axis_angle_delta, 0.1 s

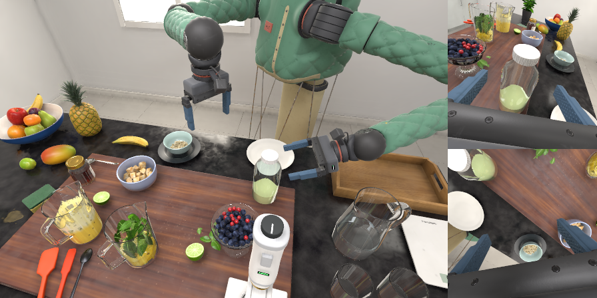R 727 425 337, 0 0 -100, 99 14 0, 110. L 550 589 208, 78 -53 -34, -56 -83 0, 110. Camera 967 927 718, -36 -64 -67, -86 51 -2

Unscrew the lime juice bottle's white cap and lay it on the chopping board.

right position: 0.0 0.0 0.0
left position: 1.9 -1.1 -3.2; rotation: -0.24 0.27 0.93 0.1
